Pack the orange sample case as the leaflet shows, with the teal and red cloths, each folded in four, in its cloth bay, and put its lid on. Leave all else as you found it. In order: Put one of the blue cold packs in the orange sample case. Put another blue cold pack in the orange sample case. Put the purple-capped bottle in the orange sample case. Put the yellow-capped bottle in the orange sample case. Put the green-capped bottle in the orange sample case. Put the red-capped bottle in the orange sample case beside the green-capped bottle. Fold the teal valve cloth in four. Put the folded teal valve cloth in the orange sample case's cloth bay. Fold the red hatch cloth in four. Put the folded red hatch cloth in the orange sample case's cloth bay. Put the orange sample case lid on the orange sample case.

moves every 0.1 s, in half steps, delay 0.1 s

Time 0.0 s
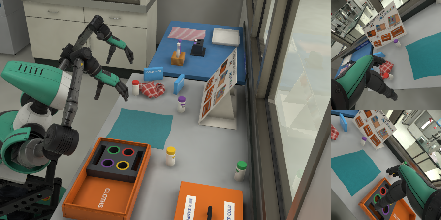C534 R451689554499600500599501516096t515488623i521606624m504606625r487607622l472604602e418688480 L450692643499600500401499484096t515512623i521394624m504394625r487393622l472396602e379701680

hold
R498494499 L498492499
R494480500501500498500e514496508 L494478500501500498500e512496497
R492464499e519488512 L492464499e517486496
R492452499e512472512 L492452499e511470494
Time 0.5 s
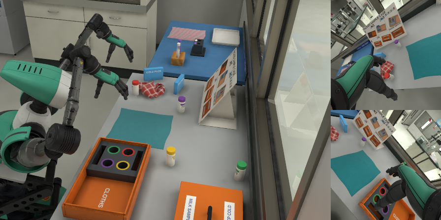C534 R451686554500600500599500516096t515488623i521606624m504606625r487607622l472604602e419688480 L449689643500600500401500484096t515512623i521394624m504394625r487393622l472396602e380701680

R494446500498500499500e505464513 L494446500e508462491
R496440500e502460516 L496438498501500498500e508456486
R500448500500500500500e500462511 L500448500e505458489
R502454501e495462507 L503456499e500458489
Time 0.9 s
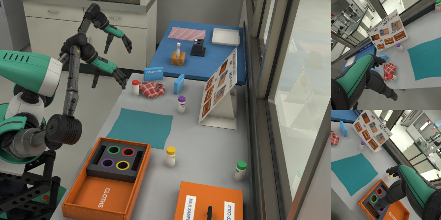C534 R449672554501600500599499516096t515488623i521606624m504606625r487607622l472604602e420678484 L448675643501600500401501484096t515512623i521394624m504394625r487393622l472396602e383691677

R503460499e495464502 L502462501e497462492
R501460498e494464504 L500458500e498460490
R500462500e493464501 L500460500e497462492
R502460501e491462505 L502460501e498462490
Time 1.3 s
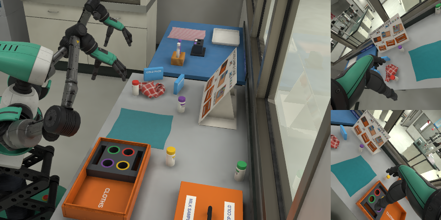C534 R449664553501600500599499516096t515488623i521606624m504606625r487607622l472604602e419670485 L448666643501600500401501484096t515512623i521394624m504394625r487393622l472396602e382682675

R502466501e492466503 L503466499e497466492
R502468501e494470504 L503468499499500502500e499470491
R502468501e494470504 L503468499e502470490
R503468499e496470505 L502470501e502474490
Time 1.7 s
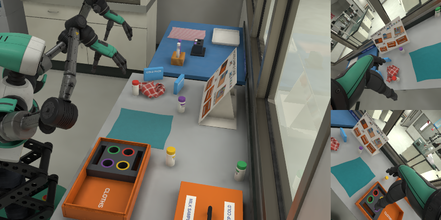C534 R450657554501600500599499516096t515488623i521606624m504606625r487607622l472604602e418665486 L448660643500600500401500484096t515512623i521394624m504394625r487393622l472396602e382677674

R504472500499500502500e495470502 L502474501e501476492
R504480502e494472500 L504480502e501480492
R504494502 L504494500501500503500e508496491
R504502500 L504504500
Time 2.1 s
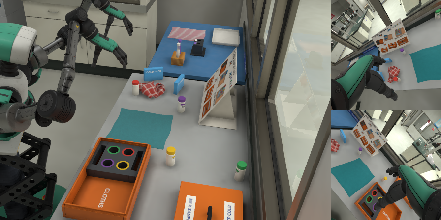C534 R450652554500600500599500516096t515488623i521606624m504606625r487607622l472604602e416658486 L449655643500600500401500484096t515512623i521394624m504394625r487393622l472396602e382672671

hold
hold
R496496500500500500500
hold
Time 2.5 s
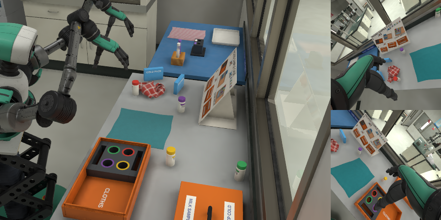C534 R452653554500600500599500516096t515488623i521606624m504606625r487607622l472604602e416659486 L450656643499600500401499484096t515512623i521394624m504394625r487393622l472396602e383672671

B501502495
B505507484
B510514471
B515520459
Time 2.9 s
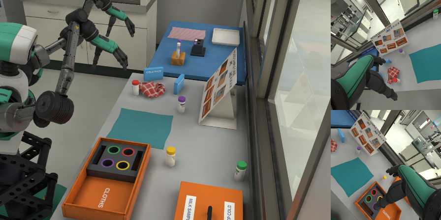C534 R452653551500600500599500512096t515488623i521606624m504606625r487607622l472604602e415659485 L454655640499600500401499489096t515512623i521394624m504394625r487393622l472396602e390672672

B519524448
B522528438
B525531431
R501498498 B527533426
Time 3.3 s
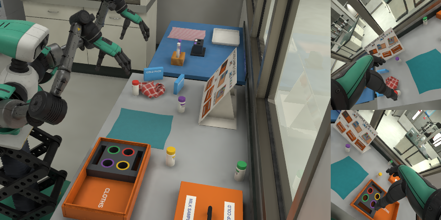C534 R456653544500600500600500497096t515488623i521606624m504606625r487607622l472604602e410659484 L472656632499600500400499504096t515512623i521394624m504394625r487393622l472396602e408672672

B528534424
B528534424
L500498500 B527533426
B524531431
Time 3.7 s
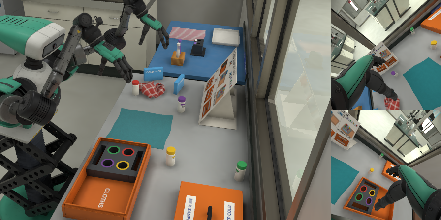C534 R459653531499600500597500475096t515488623i521606624m504606625r487607622l472604602e401659483 L494656614499600500403499526096t515512623i521394624m504394625r487393622l472396602e441672667

B521528439
B518524448
B515519459
B510513472
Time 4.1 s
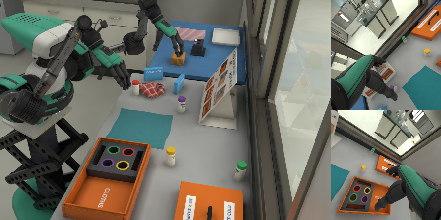C534 R459653521499600500591501458096t515488623i521606624m504606625r487607622l472604602e393659484 L508656596499600501409499542096t515512623i521394624m504394625r487393622l472396602e466672657

B505507485
hold
hold
hold
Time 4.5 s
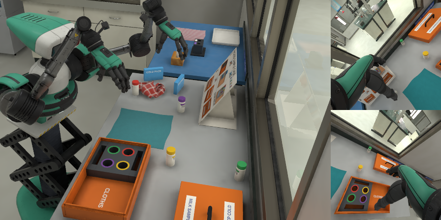C534 R459653518499600500589500455096t515488623i521606624m504606625r487607622l472604602e391659484 L511655592499600501411499546096t515512623i521394624m504394625r487393622l472396602e474672653

hold
hold
hold
hold
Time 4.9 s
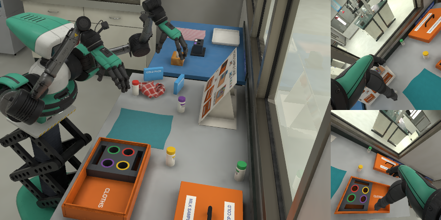C534 R459653519499600500589501455096t515488623i521606624m504606625r487607622l472604602e391659484 L511656592499600501411499545096t515512623i521394624m504394625r487393622l472396602e474672653

hold
hold
L500500500i501500500r500511501l500502501
R500500500 Li502500500m501500500r500542494l502524507
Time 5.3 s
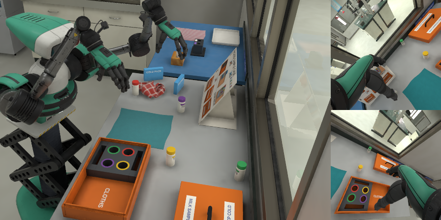C534 R459653519499600500589500455096t515488623i521606624m504606625r487607622l472604602e391659484 L511655592499600501411499545096t515512623i521394624m504394625r487393622l472396602e473672653

Li502500500m502500500r502563467l506554496
Lr503550448l507561468
Ll505538455
Ll501511465
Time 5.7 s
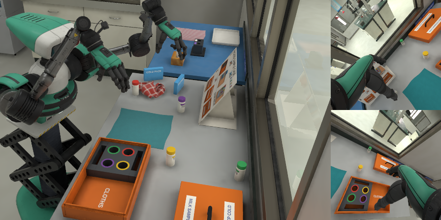C534 R459653519499600500589500455096t515488623i521606624m504606625r487607622l472604602e391659484 L511656592499600501411499545096t515512623i523394624m506394625r490460575l479462576e473672653

Ll500500486
Li501502501r500499495l500499494
R494504493500498500500 L499504508500502500500t500494501i501509501m500506500
R487514484500496500500e471502481 L495510522500504500500t500489501i500514501m500512500r500500497e490504533
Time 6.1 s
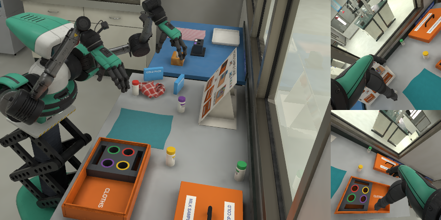C534 R459653518499600500589500455096t515488623i521606624m504606625r487607622l472604602e391659484 L511656592499600501411499546096t515512623i524396625m506394625r490460568l478462561e473672653

R475528468500492500500e439504463 L491522546500508500500t500488501i500512500m500512500e477502569
R458542450500488500500e411512449 L487532571500512500500t500487500i500510500m500512500e469510600
R447554436500484500500e398534444 L483542586500516500500t500488500i500511500m500512500e458524608
R444560433501482498500e402550450 L483548593499518502500t500487500i500511500m500512500e452534603
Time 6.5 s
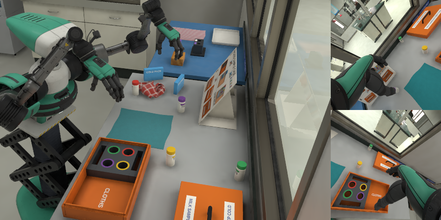C534 R453660510499600499592500461096t515488623i521606624m504606625r487607622l472604602e379661477 L509661603500600501414499552071t515496624i524412626m506410625r490460566l479461560e470674667

R445562429502482501500 L484550595499518502500t500494500i500500499
R446562427502482501500 L485548596500518500500t500491500i500502500r500500499l500499499
R444562428500482500500 L485550598500518500500t500499500i500503500m500502500
R443562430500484500500 L483548597499518502500t500497500i500505500m500504500
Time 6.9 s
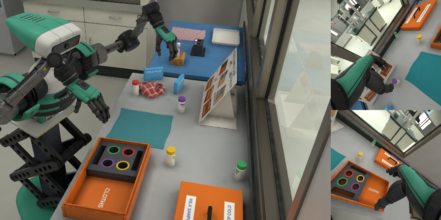C534 R441674495500600500597500474096t515488623i521606624m504606625r487607622l472604602e358672468 L506672624500600501422499563052t515485624i524418625m506419625r490460566l478461559e457681688

R444562428500484500500 L483548597499518502500t500491499i500505500m500507499r500500499
R444562428500482500500 L485548598500518500500t500498500i500501500m500502500r500500501l501500501
R445560429500482500500 L485548598500518500500t500493499i500505499m500504499r500499500l501500500
R448556432500484500500 L485548596500518500500t500504500i500499500m500498500r500500501l500500501
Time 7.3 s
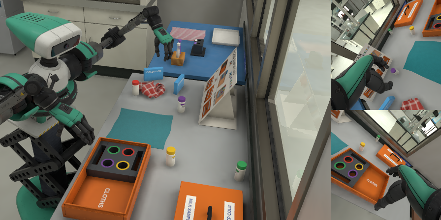C534 R428687480500600500599500487096t515488623i521606624m504606625r487607622l472604602e336682469 L502683644500600501431500573042t515480624i524423625m506424625r490460566l479461559e436683704

R458546445500488500500 L485550596500518500500
R471532462500492500500 L485550598500518500500
R485518479 L485550598500518500500e445510512
R494506493500498500500 L485550596500518500500
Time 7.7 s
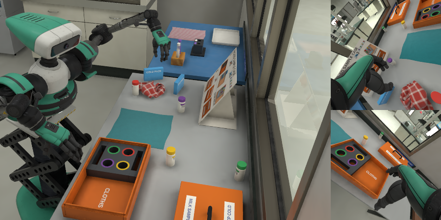C534 R420696470501600500600499495096t515488623i521606624m504606625r487607622l472604602e321685474 L499693665500600500442500581046t515483624i524423625m506423625r490460566l478460560e418682710

L485550596500518500500
R500498500 L485548596502518501500
L483550597502518501500
L484550595502518501500
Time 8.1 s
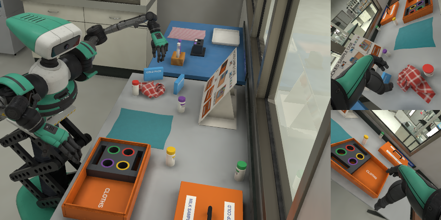C534 R420696469501600500600499496096t515488623i521606624m504606625r487607622l472604602e320685474 L495705688500600500455500589046t515484624i524423625m506423625r490460566l478460560e409684711

L485550596502518501500
L486550594500518500500
L486556585500516500500
R500500500 L488562573502512501500
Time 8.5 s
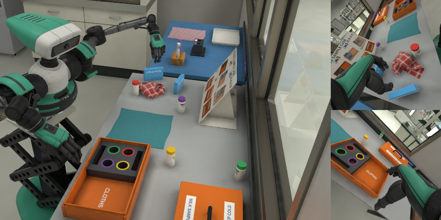C534 R420696469501600500600499496096t515488623i521606624m504606625r487607622l472604602e320685474 L492717708500600499466501594046t515484624i524423625m506423625r490460566l478460560e410686711

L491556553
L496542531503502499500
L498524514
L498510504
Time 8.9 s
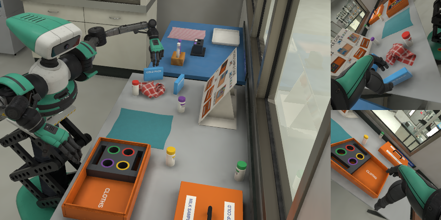C534 R420697469500600500600500496096t515488623i521606624m504606625r487607622l472604602e320685474 L491726716500600500469500595046t515484624i524423625m506423625r490460566l478460560e410686711

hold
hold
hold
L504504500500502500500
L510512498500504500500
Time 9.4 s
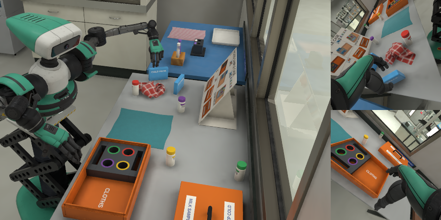C534 R420697469500600500600500496096t515488623i521606624m504606625r487607622l472604602e320685474 L491727716500600500469500595046t515484624i524423625m506423625r490460566l478460560e410687711

L512524497
L510532496500502500500
L505536498500502500500
L502536501
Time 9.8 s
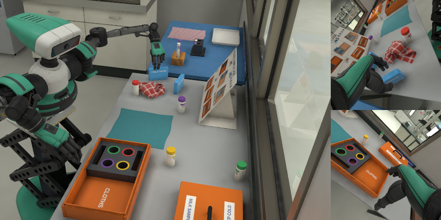C534 R420697469500600500600500496096t515488623i521606624m504606625r487607622l472604602e320685474 L493731715500600500471500596046t515484624i524423625m506423625r490460566l478460560e413687711

L500528500
L500518500
L500510500
hold
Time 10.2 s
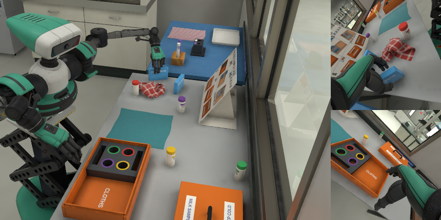C534 R420697469500600500600500496096t515488623i521606624m504606625r487607622l472604602e320685474 L493738716500600500472500596046t515484624i524423625m506423625r490460566l478460560e413688711

hold
hold
L518498503
L535498509t500497500i500503500m500502500
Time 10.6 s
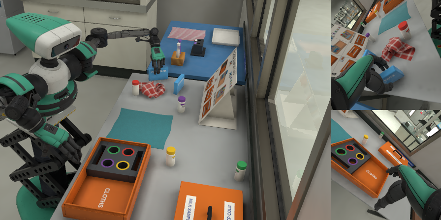C534 R420697469501600500600499496096t515488623i521606624m504606625r487607622l472604602e320685474 L495738716500600500472500596046t515484624i524423625m506423625r490460566l478460560e415688711

L528500505t500495500i500505500m500504500
Li500505500
L500498500t500496500i500505500m500504500
Lt500497500i500505500m500504500
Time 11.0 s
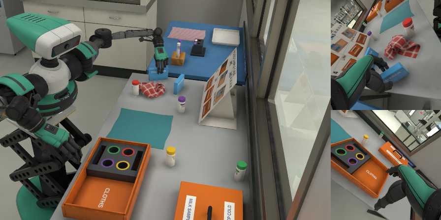C534 R420697469500600500600500496096t515488623i521606624m504606625r487607622l472604602e320685474 L498738716500600500472500596038t515479624i524427625m506426625r490460566l478460560e419688710

L500500500t500497500i500505500m500504500
Lt500497500i500505500m500504500
Lt500497500i500505500m500504500
Lt500497500i500505500m501504500
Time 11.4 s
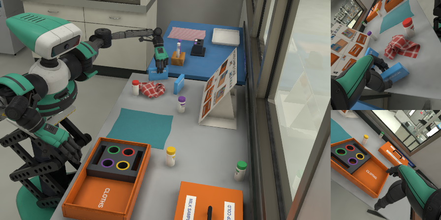C534 R420697469500600500600500496096t515488623i521606624m504606625r487607622l472604602e320685474 L498738716500600500472500596027t515475624i524435625m506432625r490460566l478460560e419688710

Lt500497500i500505500m501504500
Lt500496500i500505500m500504500
Li500506500m500504500
Lt500501500i500500499m500504500
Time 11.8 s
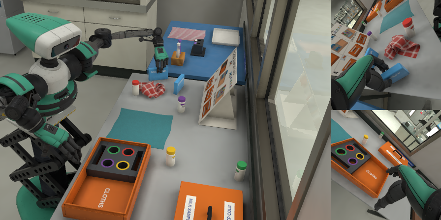C534 R420697469500600500600500496096t515488623i521606624m504606625r487607622l472604602e320685474 L498738716500600500472500596020t515473624i524439626m506437625r490460566l478460560e419688710

Lm500504500
Li499499499m500504500
Lt500493499i499504500m500501500l500500499
Lt501481495i499509498m499505497r500500497l500500498
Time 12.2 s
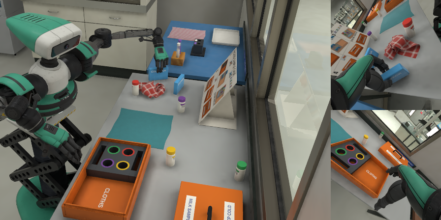C534 R420697469500600500600500496096t515488623i521606624m504606625r487607622l472604602e320685474 L498738716500600500472500596021t515475624i524438625m507440625r490460566l478460560e419688710

Lt502472491i498514496m499510495l501500497
Lt503472490i498515495m499513494r500500497
Li497516494r500500497l501499497
Lm499514494r500500497
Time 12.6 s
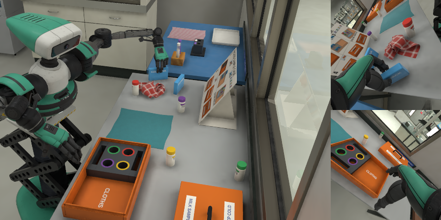C534 R420697469500600500600500496096t515488623i521606624m504606625r487607622l472604602e320685474 L498738716500600500472500596017t515471624i524440626m506439625r490460563l479460557e419688710

Lr500500497l500500498
Lr500500497l500500498
L500496500
L499484497r500499497l500499498
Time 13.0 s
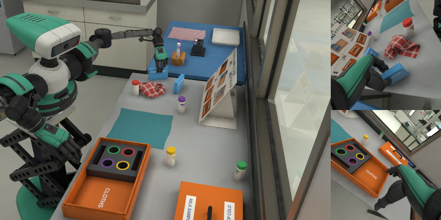C534 R420697469500600500600500496096t515488623i521606624m504606625r487607622l472604602e320685474 L498738717500600500472500596017t515471624i523440626m505440625r491460559l479460554e419688710

L500466496
L498436495
L495410491m500513494r499499499l500499498
L495396487
